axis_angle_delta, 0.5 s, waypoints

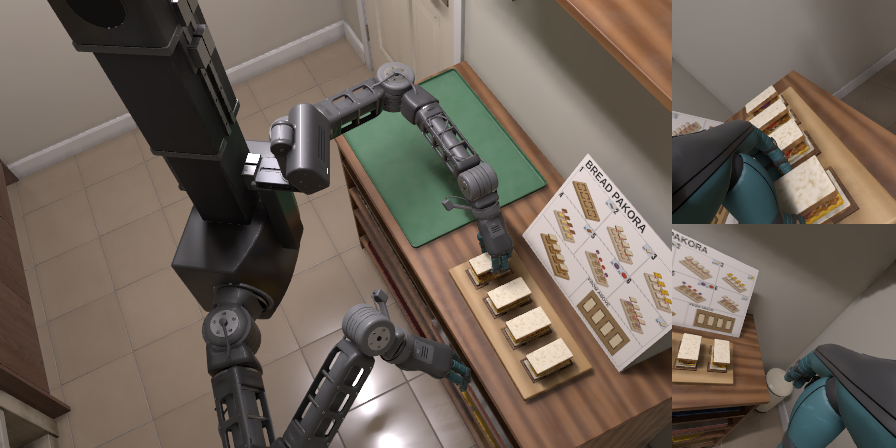R 452 -252 1135, 0 0 -100, 100 0 0, 96, tips 15 -12 123, 21 106 124, 4 106 125, -13 107 122. L 537 139 885, 0 0 -100, -57 82 0, 44, tips 15 -16 125, 24 -75 126, 6 -75 126, -10 -40 65. Base. Camera 541 -691 2404, -23 49 -84, 97 21 -14

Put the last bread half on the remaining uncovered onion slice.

right position: 0.0 0.0 0.0; rotation: 0.99 0.07 0.13 0.1
left position: 0.2 -0.3 -1.0; gripper: 2.9; thumb: 0.1 -0.6 -0.1; index: 0.0 0.2 -0.1; middle: 0.0 0.2 -0.1; ring: 0.0 0.0 0.0
